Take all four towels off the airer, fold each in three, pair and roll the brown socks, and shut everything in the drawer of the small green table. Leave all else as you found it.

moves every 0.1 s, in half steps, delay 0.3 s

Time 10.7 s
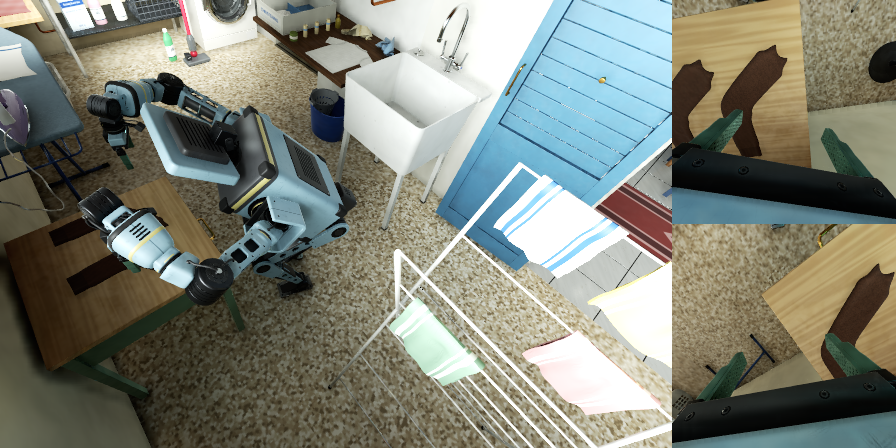C554 R329733484500600500532500405110e352703553 L376720374500600500531500405110e437701345

hold
R501492506497500508500 L498496504497500508500
R502478516492500521500 L495488509494500521500
R504466524491500529500 L495480513491500529500
R505464528489500531500 L495480513489500531500e519506490
R505464526489500531500e515504545 L493482513489500531500e515510490
R503464526489500531500e512510541 L491482513489500531500e513512491
R502466524491500529500e512510537 L493480513491500531500e509514491
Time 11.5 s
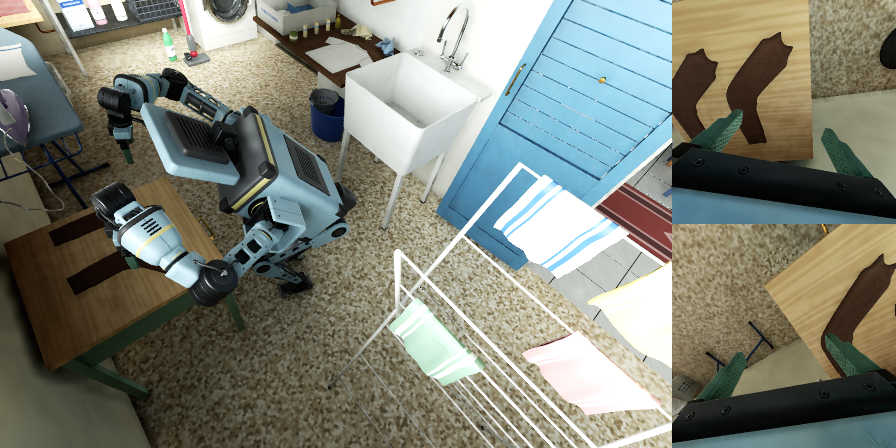C554 R329728488483598495532500405110e354702559 L375718376484599494531500405110e440701344

R504462524489500529500e512512535 L493478515491500531500e505514491
R505462526489500531500e512512535 L495478513489500531500e503518492
R505464526489502531500e514512535 L495480513489500531500e501518492
R505464526491502531500e511514531 L495480515491500531500e499520492
R505462526491500531500e511514531 L493478513491500531500e502514496
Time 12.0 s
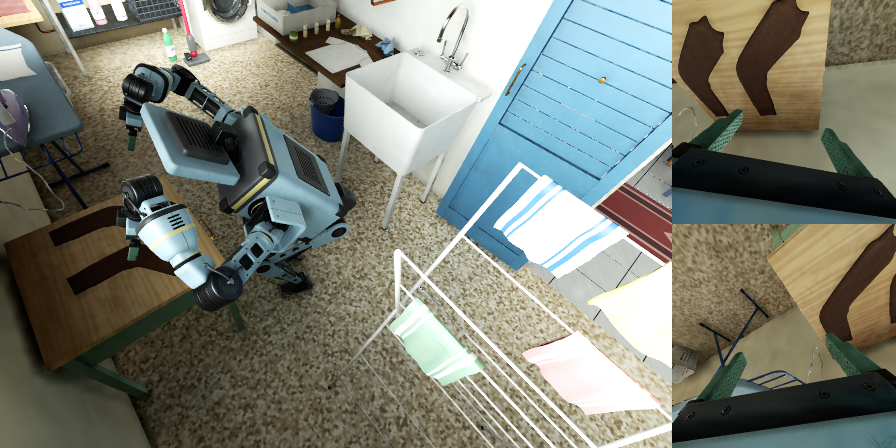C554 R330718494456588485532500405110e358704570 L373712380456589485531500405110e443704342

R505462526489500529500e513516531 L495478513489500531500e504510496
R507462525489500529500e511518529 L495476515489500531500e500512496
R504472520492500523500e506516519 L497482510492500523500e496512496
R501486508 L498492504497500510500
R498498500500500502500
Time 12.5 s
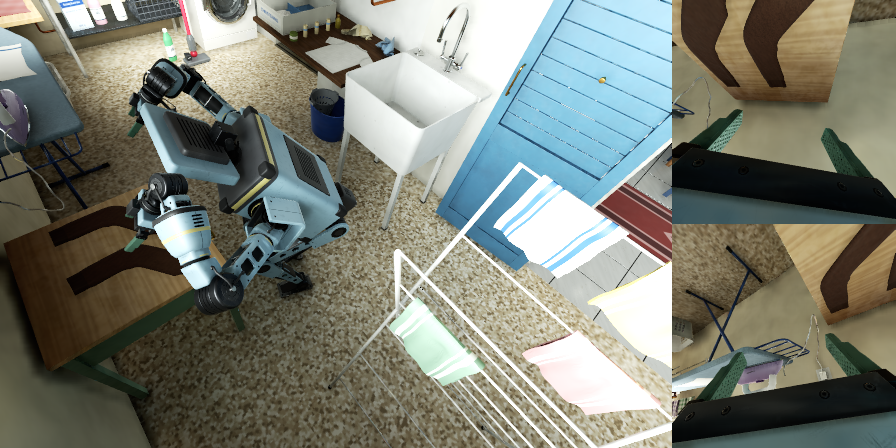C554 R332708501432570477531500405110e362708579 L372706384432570478531500405110e443708340

hold
hold
B495500500
B482500500
R504498502 B467500499
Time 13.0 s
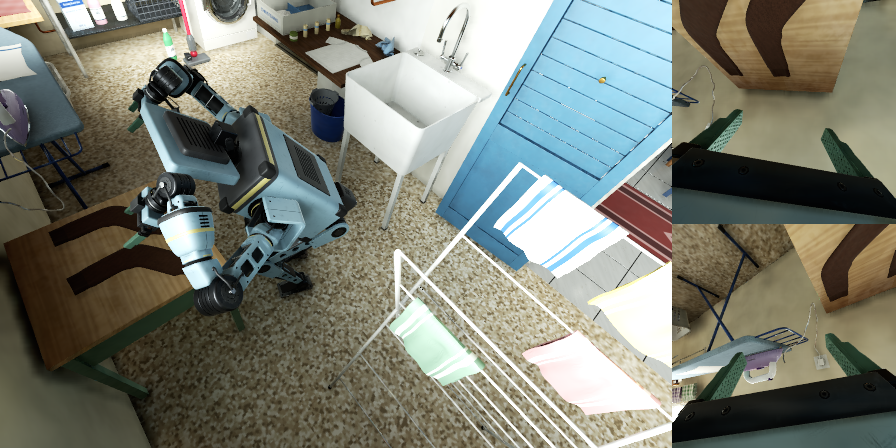C554 R332705503427564476531500405110e362710581 L371705384427564476531500405110e443710339

B454500499
B449500499
B451500500
B460500500
B475500500
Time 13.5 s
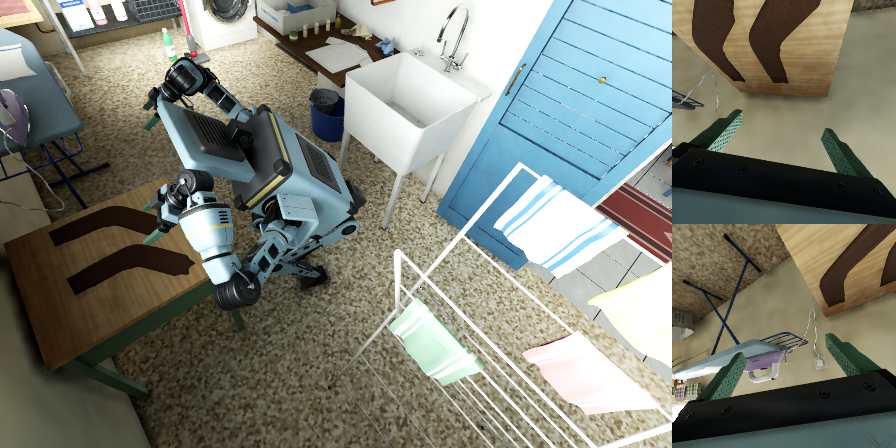C554 R347705508427564476531500405110e374710586 L386705390427564476531500405110e454710343

R496502498 B491500502
B500500514
B502500531
B501500546
B500500551
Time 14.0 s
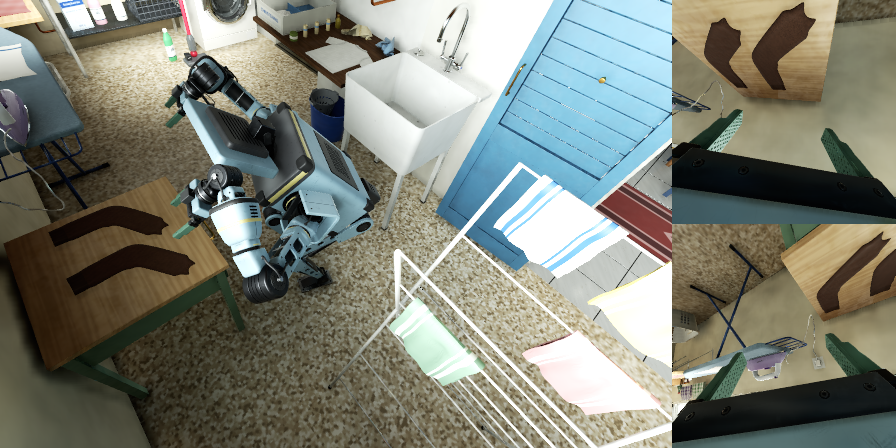C554 R361705512427564476532500405110e391710591 L401705394427564476532500405110e472710349

B500500546
B500500531
hold
B499500502
B499500501
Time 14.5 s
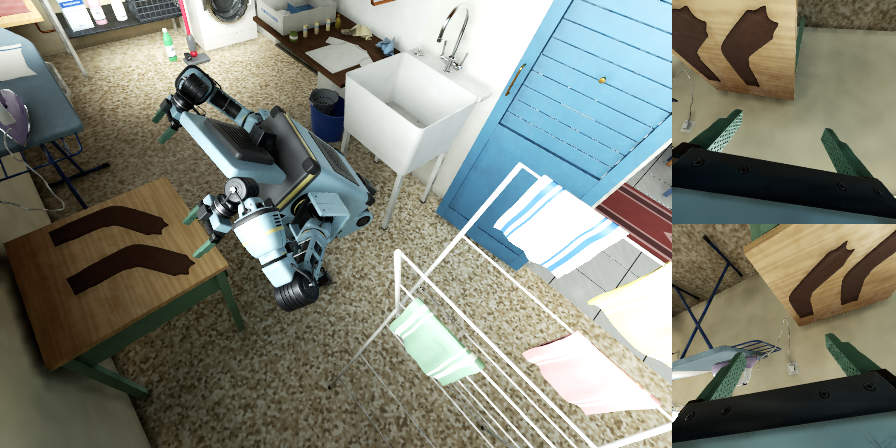C554 R359705488432564465547500411110e377710572 L418705378432564465546500411110e493710345

B500500504
B500500506
B500500508
B500500509
B500500511
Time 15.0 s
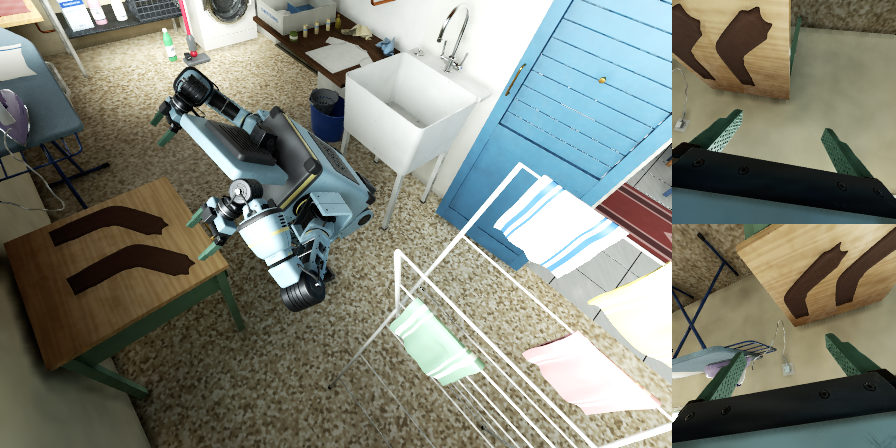C554 R360705486433564463548500412110e375710569 L420705377433564463548500412110e498710345

B500500512
B500500513
B500500514
B500500515
B500500516
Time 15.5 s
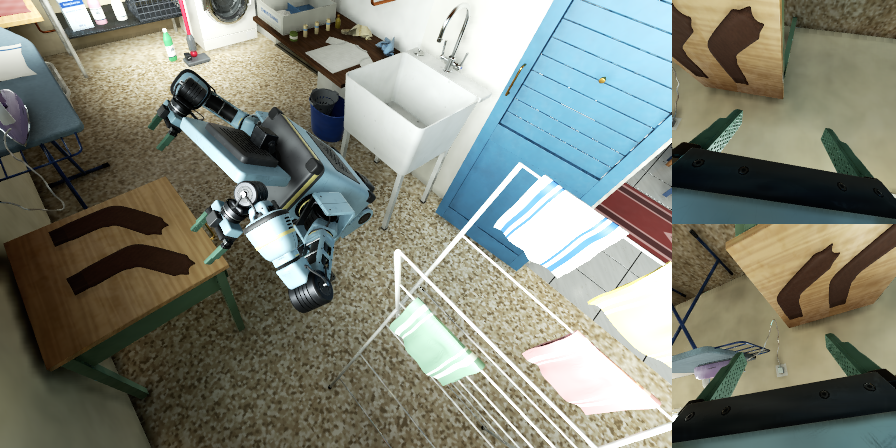C554 R360705480434564461552500414110e373710564 L425705373434564461551500414110e503710345

B500500517
B500500518
B500500518
B500500517
B500500517
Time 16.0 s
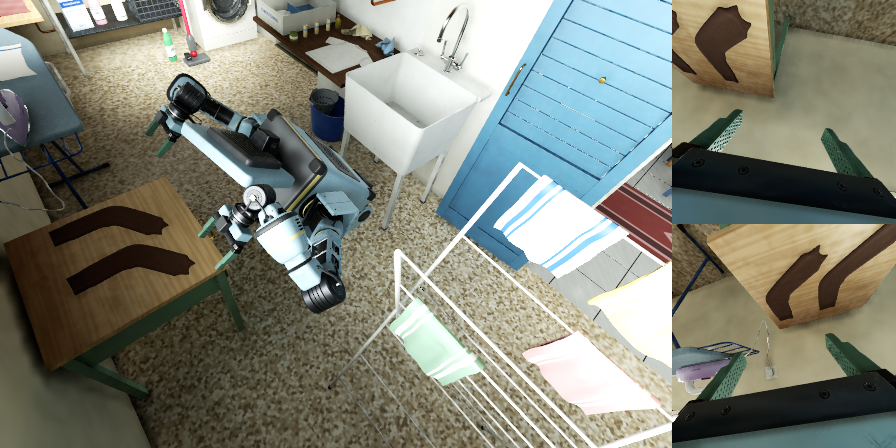C554 R361705472437564457557500418110e369710556 L432705369437564457556500417110e512710345

B500500517
B500500517
B500500517
B500500516
B500500515
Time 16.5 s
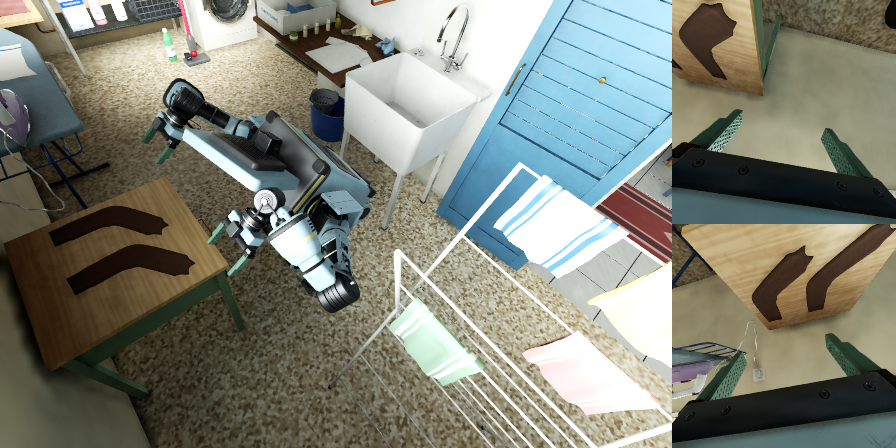C554 R363705462440564453562500421110e365710547 L440705364440564453562500421110e522710346

B500500514
B500500513
B500500511
B500500510
B500500509
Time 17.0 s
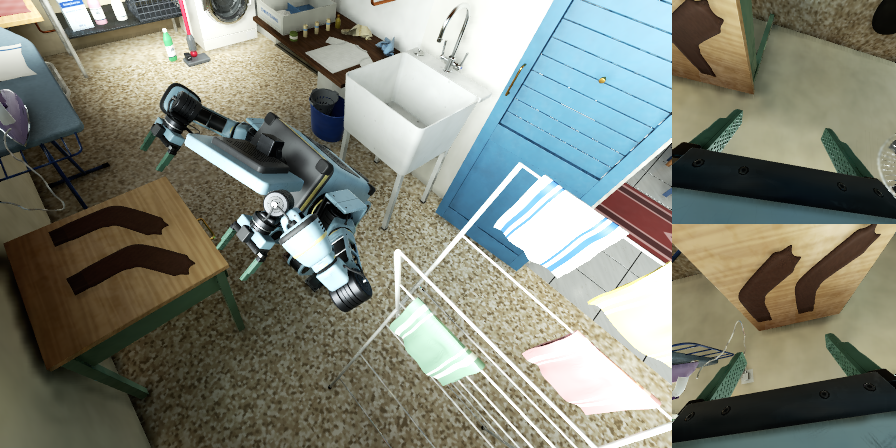C554 R365705454443564449566500425110e362710539 L448705361443564449566500425110e530710347

B500500507
B500500505
B500500504
hold
hold
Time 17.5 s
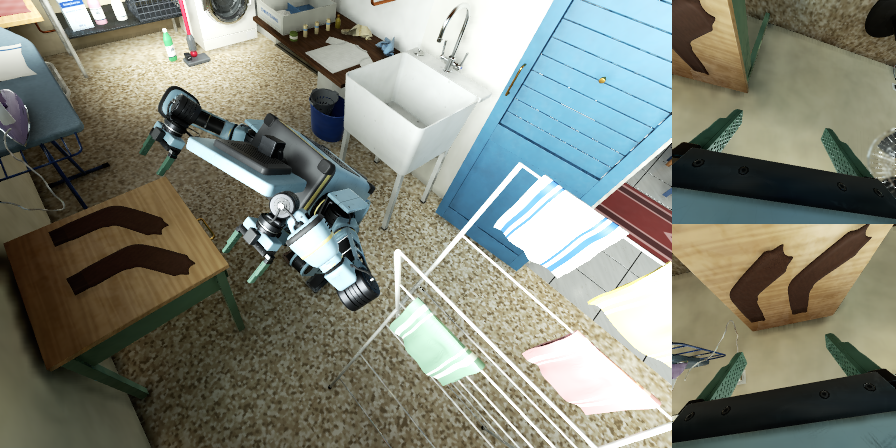C554 R366705450444564447569500427110e361710534 L452705359444564448569500427110e536710348

B500500501
hold
B500500502
B500500502
B500500503
B500500503
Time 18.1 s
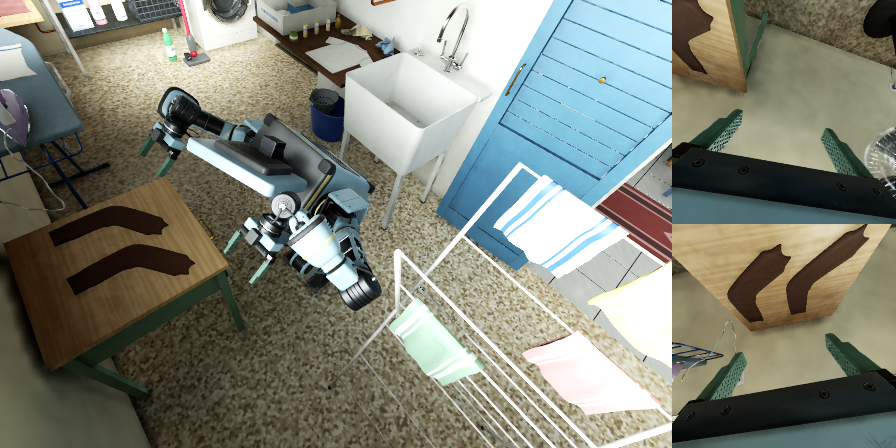C554 R367705449445564447569500428110e360710532 L453705359445564447569500428110e537710349

B500500504
B500500505
B500500505
B500500506
B500500506
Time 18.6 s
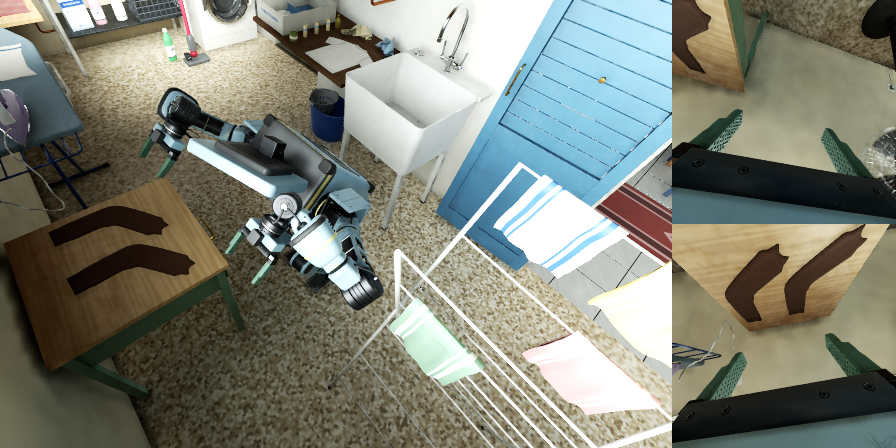C554 R367705447445564446570500429110e360710531 L455705358445564447570500429110e539710349

B500500506
B500500507
B500500508
B500500508
B500500507
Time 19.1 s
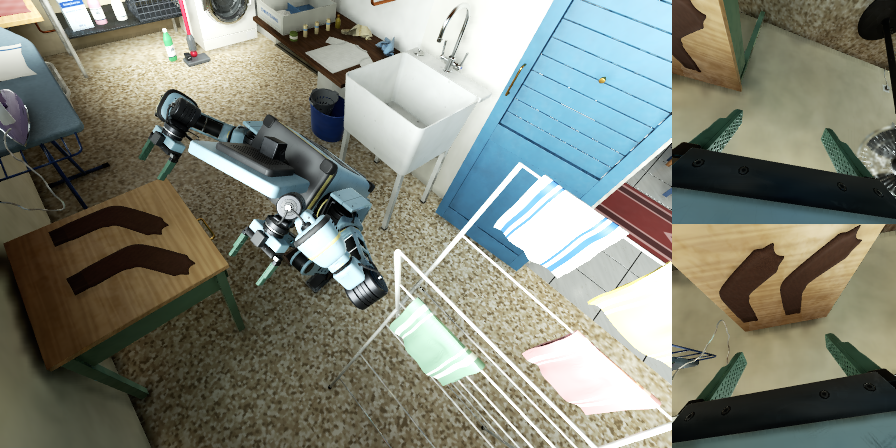C554 R368705444447564445572500430110e359710528 L458705357446564445571500430110e542710350

B500500508
B500500509
B500500509
B500500487
L504500498 B501500473
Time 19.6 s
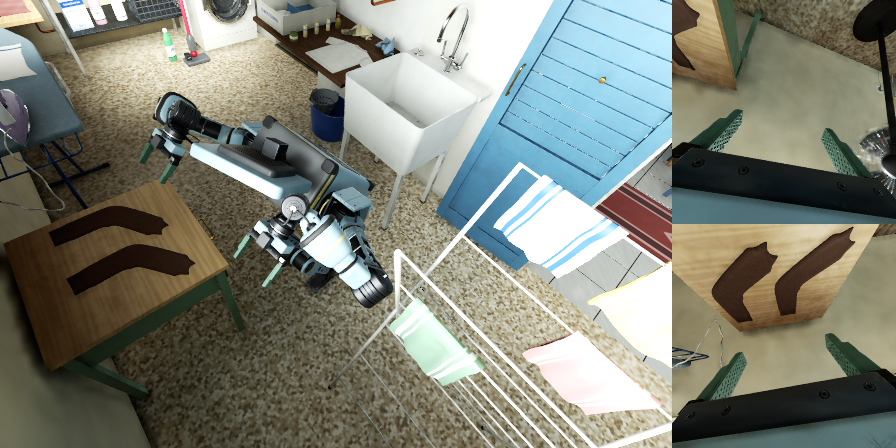C554 R370705440448564444574500432110e358710523 L462705356448564444573500432110e546710351

hold
hold
hold
hold
hold
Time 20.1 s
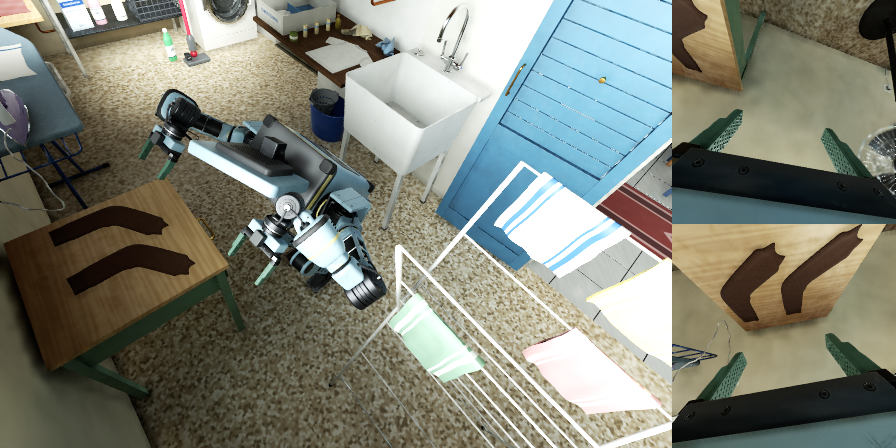C554 R367705446446564446571500430110e359710529 L456705358446564446571500429110e540710349

hold
hold
hold
hold
hold
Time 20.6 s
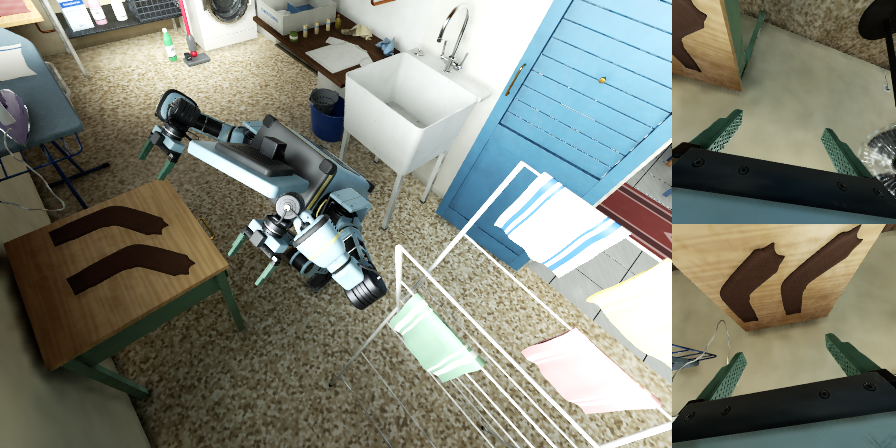C554 R368705445446564445571500430110e359710528 L457705357446564446571500430110e541710350

hold
hold
hold
hold
hold
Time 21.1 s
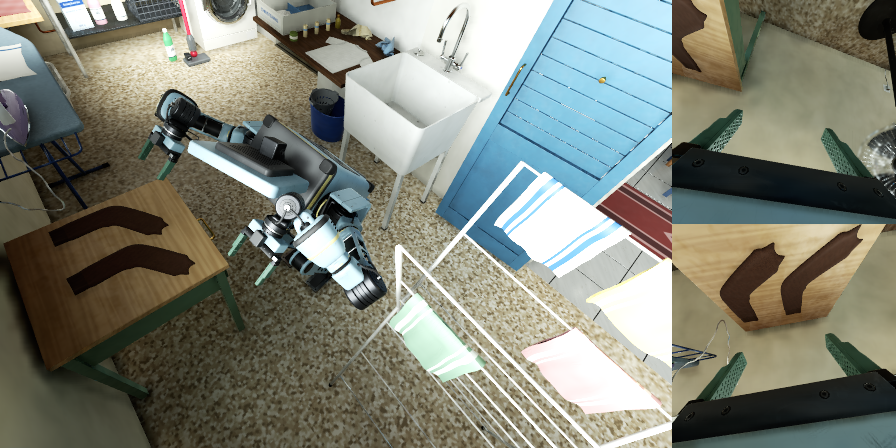C554 R368705445446564445571500430110e359710528 L457705357446564446571500430110e541710350

hold
B500498500
B499494500
B499489500
B499485500
B498481500
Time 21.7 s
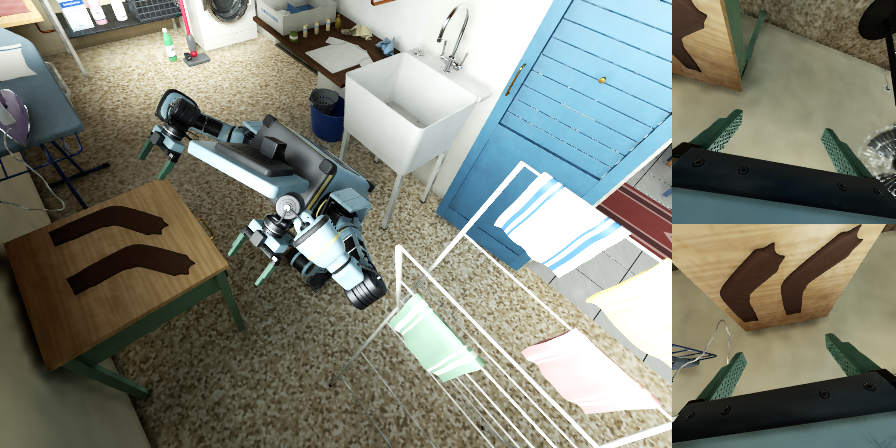C554 R368705445446564446571500430110e359710528 L457705357446564446571500430110e541710350

B498478500
B497475500
B497471500
B497468500
B497466500
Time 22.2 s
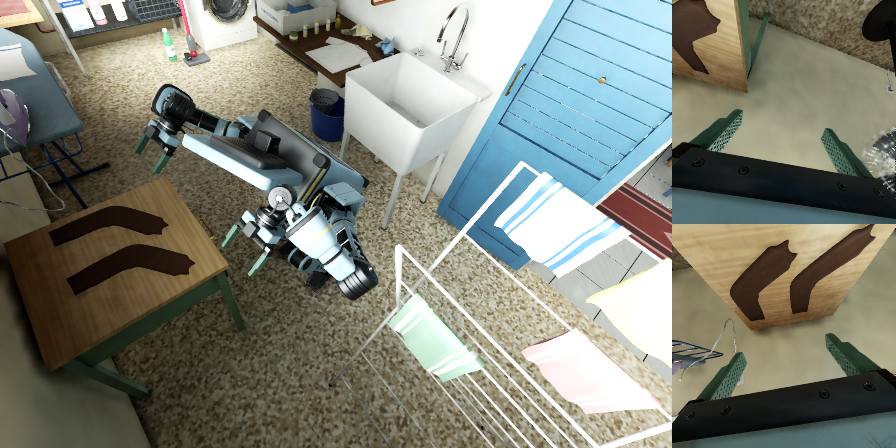C554 R361705453446564446571500430110e353710535 L450705365446564446571500430110e535710356

B497465500
B496464500
B496463500
B496462500
B497461501
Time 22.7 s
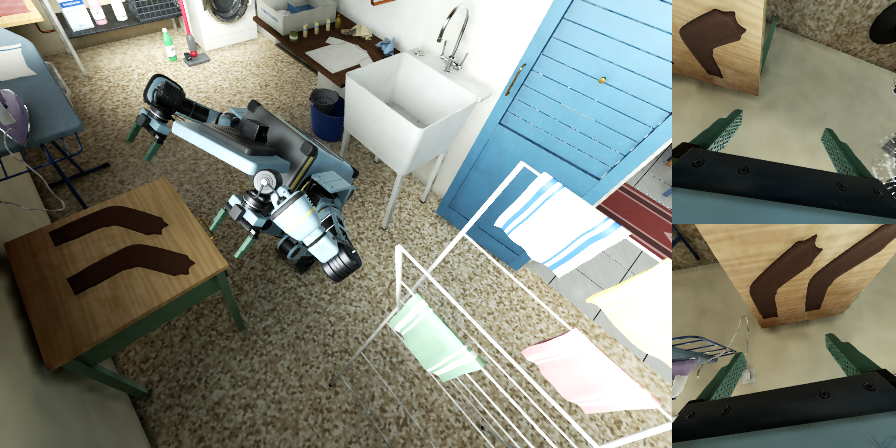C554 R350705466446564446571500430110e342710548 L439705379446564446571500430110e524710370

B497462501
B496463500
B496464500
B497466500
B497469500
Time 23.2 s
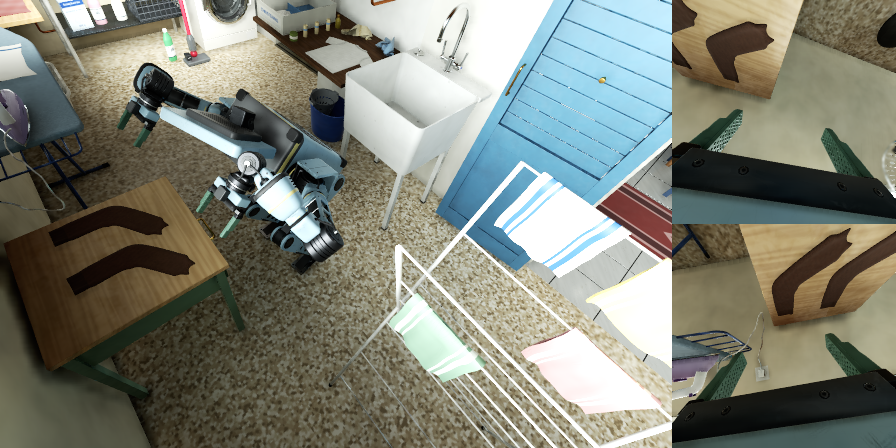C554 R336705482446564445571500430110e329710564 L426705395446564446571500430110e511710386

B497471500
B497474500
B498477500
B498481500
B499485500
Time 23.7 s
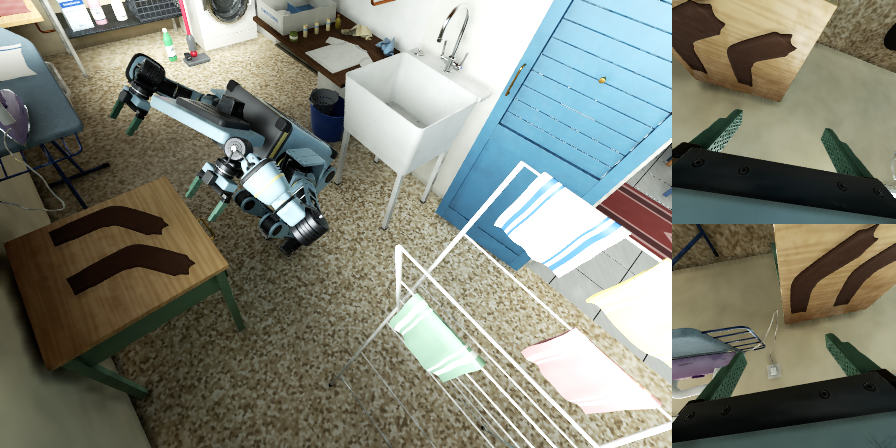C554 R325705495446564445571500430110e317710578 L415705408446564445571500430110e499710399

B499489500
B499493500
hold
hold
hold
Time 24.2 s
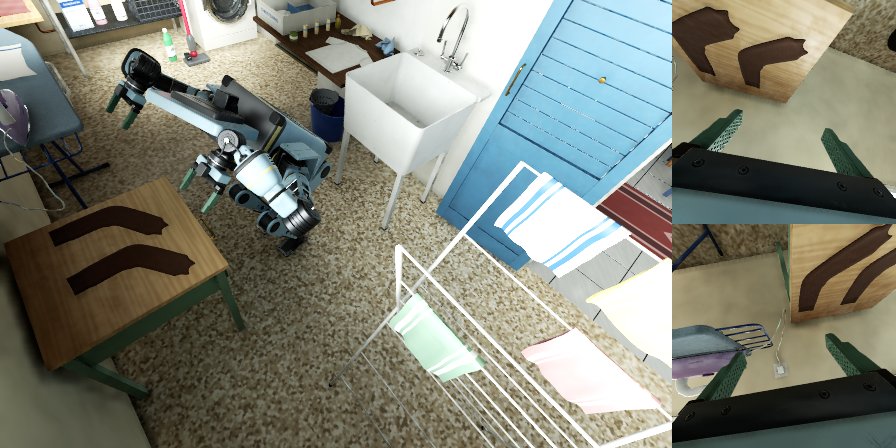C554 R320705502446564445571500430110e311710585 L409705415446564445571500430110e493710407

hold
hold
R500498500 L500498500
R502490500e497500492 L502490500e492500497
R502480502e497496486 L502480502e488496497
R502472502e499488488 L500472502e488486497
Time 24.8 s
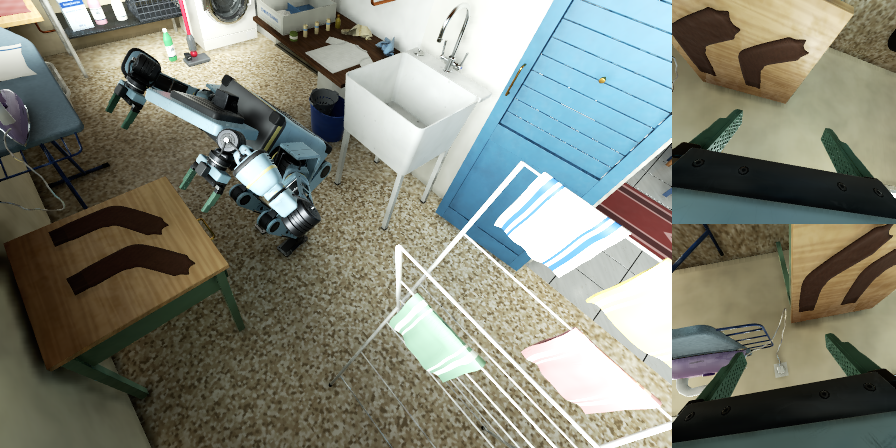C554 R320705502446564445571500430110e311710586 L409705415446564446571500430110e493710407

R500464502e501478490 L500464502e490478499
R500454502e503470492 L500454502e488470501
R500450500e503468490 L502450502e488468503
R500456500e503468492 L500456500498500500500e492468505
R502458500498500502500e504468496 L500458500e496468504
